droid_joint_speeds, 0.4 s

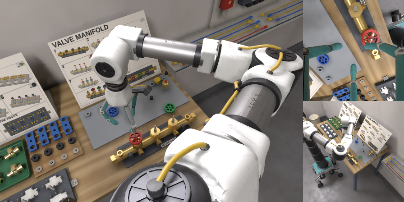R joints 61 63 -69 118 -104 91 104, 390 -235 139, 0 0 -100, -62 78 0, 59, tips 0 -36 199, 31 18 199, -31 18 199. Torso joints 512. Base. Camera 10 -193 769, 55 -20 -81, -38 -92 -3

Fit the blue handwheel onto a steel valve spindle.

[0.03, -0.41, -0.07, -0.70, -0.13, -0.09, -0.32, 0.66, 0.000, 0.000, 0.000, 0.000, 0.000, 0.000, 0.000, 0.000, 0.000, -0.002, 0.000, 0.000, 0.000]
